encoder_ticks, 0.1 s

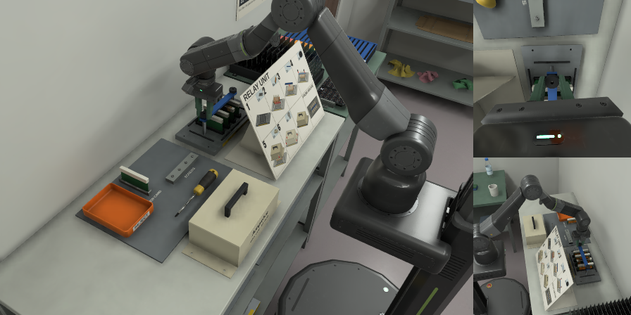R joints -4 57 64 0 58 -90, 681 -27 108, 0 0 -100, 100 6 0, 27. Torso joints 527. Base. Camera 74 901 934, 34 -66 -68, -87 -50 5
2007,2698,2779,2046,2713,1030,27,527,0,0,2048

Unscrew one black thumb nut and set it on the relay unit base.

2006,2699,2774,2045,2722,713,0,527,0,0,2048
